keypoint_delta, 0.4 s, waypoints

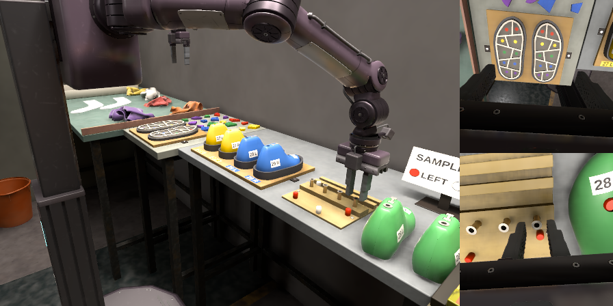R 318 372 700, 0 100 0, 59 0 -81, 28. L -219 102 1426, 0 100 0, 59 0 -81, 110. Base. Camera 430, 0 35 94, 100 0 0

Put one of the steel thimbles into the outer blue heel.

R500509500516501478484501523 L500500500500500500500500500 B500500500
